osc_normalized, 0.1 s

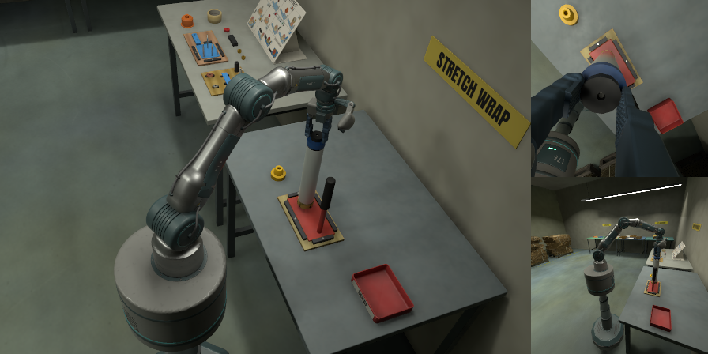R 678 65 409, 4 -8 -100, 40 -91 9, 46. Base. Camera -344 -797 1551, 46 52 -72, 79 -61 6

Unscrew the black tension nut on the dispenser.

[0.014, 0.005, 0.003, 0.001, -0.001, 0.172, 0.19, 0.000, 0.000, 0.000]
